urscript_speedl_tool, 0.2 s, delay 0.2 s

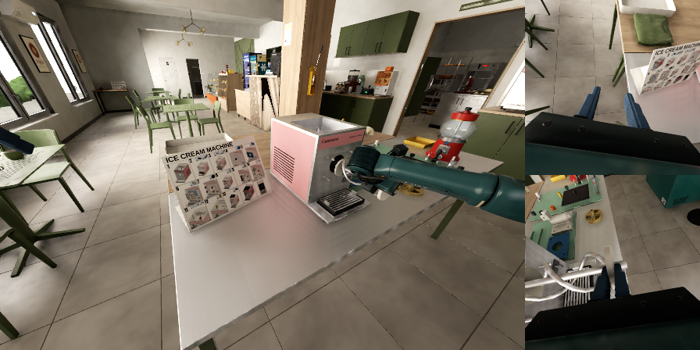R 394 319 466, 69 63 35, 46 0 -89, 9. L -471 118 303, -13 77 63, 98 0 20, 43. Base. Camera 531, 0 50 86, 100 0 0

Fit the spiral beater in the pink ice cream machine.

speedl(in_tool([-0.014, -0.009, 0.012, 0.07, 0.01, 0.09]), a=5) # right
rq_move(254) # right
speedl(in_tool([0.000, 0.000, 0.000, 0.00, 0.00, 0.00]), a=5) # left
rq_move(155) # left
set_base([0.000, 0.000, 0.00])
